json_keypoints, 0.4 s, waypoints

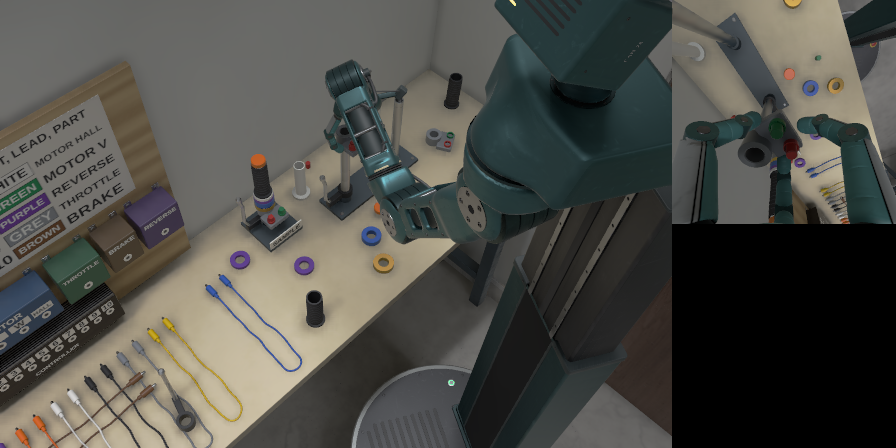R 137 -476 240, -2 4 -100, 50 86 2, 53, tips 0 -39 152, 23 13 149, -34 20 152. Base. Camera 418 460 1338, -14 -56 -82, -97 25 -1
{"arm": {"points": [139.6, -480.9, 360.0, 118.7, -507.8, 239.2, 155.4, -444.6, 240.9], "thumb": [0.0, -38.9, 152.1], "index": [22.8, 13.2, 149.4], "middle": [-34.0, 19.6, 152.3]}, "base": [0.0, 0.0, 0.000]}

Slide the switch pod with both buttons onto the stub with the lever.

{"arm": {"points": [117.2, -443.0, 236.5, 120.6, -499.1, 126.6, 150.3, -450.0, 117.8], "thumb": [0.0, -30.5, 150.2], "index": [22.7, 13.1, 149.4], "middle": [-24.3, 14.4, 149.5]}, "base": [-0.1, 0.0, 0.000]}
